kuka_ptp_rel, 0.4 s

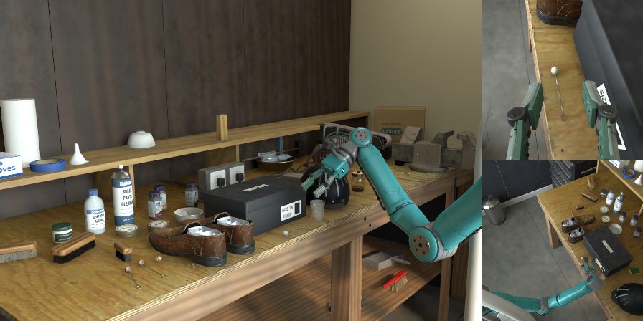R joints 62 36 100 60 -112 114, 755 -453 137, 74 33 -59, 55 -80 24, 44. Camera 1028 1082 534, -3 -98 -19, -100 4 -2

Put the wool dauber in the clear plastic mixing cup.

PTP_REL {A1 -1.04, A2 0.14, A3 -2.41, A4 -2.57, A5 -0.29, A6 -0.13}
GRIP(20.0)
